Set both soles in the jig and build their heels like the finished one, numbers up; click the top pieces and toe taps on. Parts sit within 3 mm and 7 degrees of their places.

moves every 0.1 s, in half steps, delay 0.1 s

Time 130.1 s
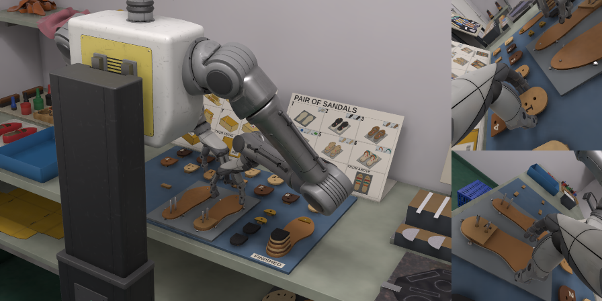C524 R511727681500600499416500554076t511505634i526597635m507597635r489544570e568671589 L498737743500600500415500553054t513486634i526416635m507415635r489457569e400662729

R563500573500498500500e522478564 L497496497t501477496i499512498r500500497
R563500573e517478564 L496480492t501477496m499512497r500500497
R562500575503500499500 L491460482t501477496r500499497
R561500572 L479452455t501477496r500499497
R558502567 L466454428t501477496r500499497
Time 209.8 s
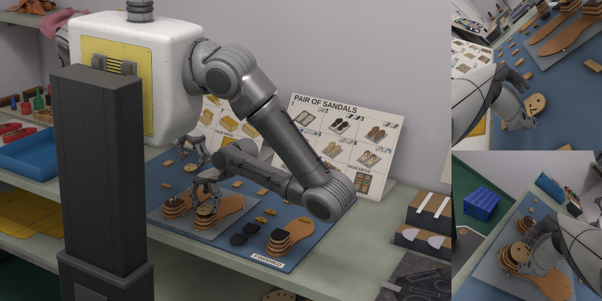C524 R492725659498600499417499555039t514521634i526576636m507577635r489546560e568670578 L477731756500600500415500553064t512490634i526409635m507409635r489457571e384646738

Rt499522495
Rt499522495
R501502498t499511498i499494499m500495499 L501504498t501496500i500504500m500504500
R501506498t500501500i500499500m500499500 L501516498t501495500i500505500m500505500
R499506497t500499500i500501500m500501500 L499522497t501495500i500505500m500505500
L499520497t501496500i500505500m500505500
Rt500500499i500501500m500501500 L499514497t501496500i500505500m500505500
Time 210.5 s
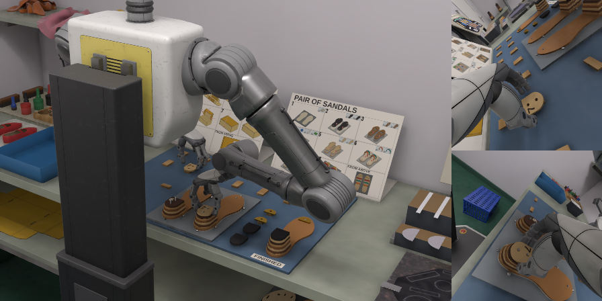C524 R492726659498600499417499556042t513519634i526577636m507577635r489546560e568670578 L477734755500600500415500553056t513485634i526414635m507413635r489457571e385648737

R501498498i500501500m500501500 Lt501496500i500505500m500505500
R503488499t499496500i500506500m500506500 L501500498t501496500i500505500m500505500
R508474496t499492500i499511499m500510500r500498505 Lt501496500i500505500m500505500
R526470492t499492500i499511499m500511500r500499506e525476495 Lt501496500i500505500m500505500
R555474486500498500500t499496500m499506500r500499506e543454484 Lt500501500i500501500m500505500
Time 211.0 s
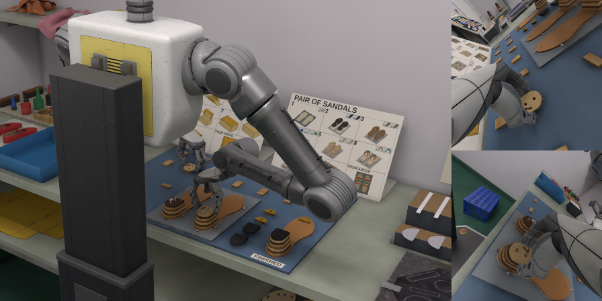C524 R493723659498600499417499556052t513515634i526583636m507584635r489546561e569669578 L477737755500600500415500553043t514480634i526421635m507421635r489457571e386649737

R578486481501498498500i500503500r500499506 Lt500493499i499502499m500503499r500500499
R587498478501498498500t500501500r500499505 Lt501484498i499506499m500506498r500500497
R591510479r500499504 Lt502476495i499509498m500508497
R586520480500498500500 Lt502478495i499510498m500509497r500500497
R573528483 Lt502478495i499512498m500512497r500500497
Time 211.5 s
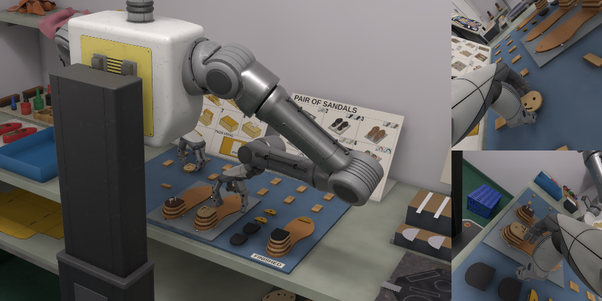C524 R514721654499600500416500554062t512512634i526590635m506590635r489544571e582653571 L477736755500600500415500553040t514478634i525422635m507422635r489457569e386649737

R550536487501498498500 Lt501479495m499512496r500500497
R530536491 L496488492t501479495r500500497
R512530495 L495470484t501479495r500499497
R503518499 L495458458t501478495r500499497
R499508497 L490458425t501478495r500499497
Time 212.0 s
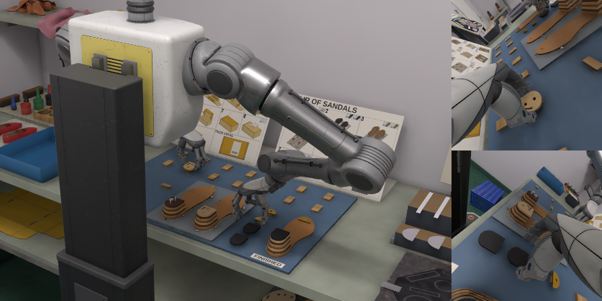C524 R526730652500600500415500553062t512512634i526590635m506590635r489544571e586645569 L477734754500600500415500553039t514478634i526423636m506423635r489456564e384648737

L486466401t501478495
L484476392t501478495r500499498
L485480390t501478495m500511497
L487484389t501478495r500498499
L487486391t501478495
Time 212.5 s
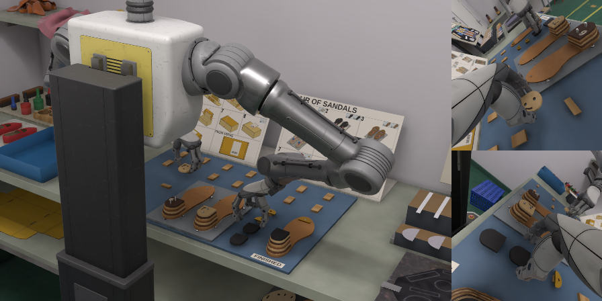C524 R526731651500600500415500553062t512512634i526590635m506590635r489544571e586646569 L473725728500600501415500553039t514478634i526423636m506423635r489455561e372647733

L487484391t501478495
L485484390t501478495
L486486388t501478495
L486486393t501478495
L486486399t501478495
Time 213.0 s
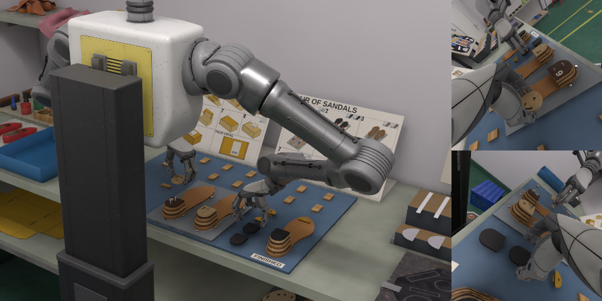C524 R526731651500600500415500553062t512512634i526590635m506590635r489544571e586646569 L470721699500600500415500553039t514478634i526423636m507423635r489453560e365657722

L488490412t501478495
L490496427t501478495
L492502445t501478495
L495506463t501478495
L496506480t501478495
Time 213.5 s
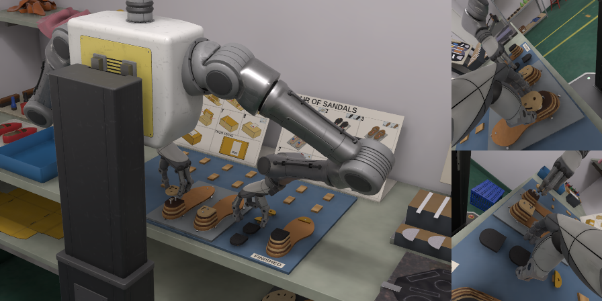C524 R526731651500600500415500553062t512512634i526590635m506590635r489544571e586646569 L468719677500600500415500553039t514478634i526423636m507423636r489453560e363667709

Lt501478495
L498500499t501478495
R498498499 L498500499t501478495
L498500499500498500500t501478495
Lt501478495
